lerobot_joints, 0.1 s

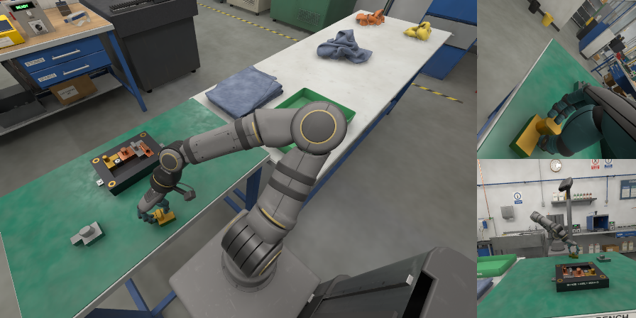R joints 92 47 103 142 -20 36 -52, 321 108 37, 0 1 -100, 25 97 0, 26, tips 13 20 105, 20 58 106, 6 59 105. Torso joints 484. Base. Camera -7 106 599, 44 -43 -79, -70 -71 0
{"j1.pos": 92.5, "j2.pos": 47.1, "j3.pos": 103.2, "j4.pos": 141.5, "j5.pos": -20.2, "j6.pos": 35.7, "j7.pos": -51.6, "grip.pos": 32, "thumb_x.pos": 12.8, "thumb_y.pos": 20.3, "thumb_z.pos": 104.7, "index_x.pos": 20.3, "index_y.pos": 58.3, "index_z.pos": 105.6, "middle_x.pos": 5.6, "middle_y.pos": 58.7, "middle_z.pos": 105.4, "t1.pos": 483.9, "forward.pos": 0.0, "left.pos": 0.0, "turn_left.pos": 0.0}

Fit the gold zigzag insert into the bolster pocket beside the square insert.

{"j1.pos": 92.1, "j2.pos": 47.1, "j3.pos": 102.4, "j4.pos": 141.8, "j5.pos": -20.5, "j6.pos": 35.1, "j7.pos": -51.9, "grip.pos": 18, "thumb_x.pos": 12.8, "thumb_y.pos": 26.3, "thumb_z.pos": 104.7, "index_x.pos": 20.3, "index_y.pos": 52.3, "index_z.pos": 105.6, "middle_x.pos": 5.6, "middle_y.pos": 53.7, "middle_z.pos": 105.4, "t1.pos": 483.9, "forward.pos": 0.0, "left.pos": -0.1, "turn_left.pos": 0.0}
